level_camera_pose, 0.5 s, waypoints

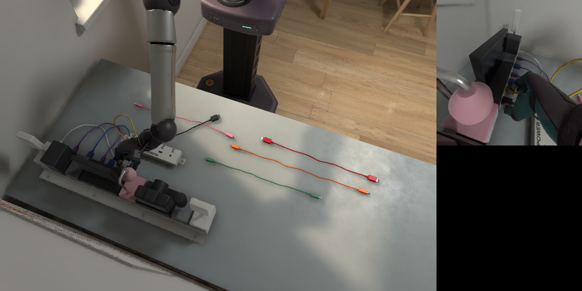R -321 953 366, -20 88 -42, -91 -2 41, 11, tips 12 31 123, 16 69 126, 6 45 62, -10 43 56, -22 42 51. Base. Camera 1797, -1 90 43, 100 1 0
R420738341480588458409498541011t500500500i500500500m500500500r500500500l500500500 B500500500

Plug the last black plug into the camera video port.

R432723354479585452403476501013t503497501i499499500m500499506r500498507l500498507
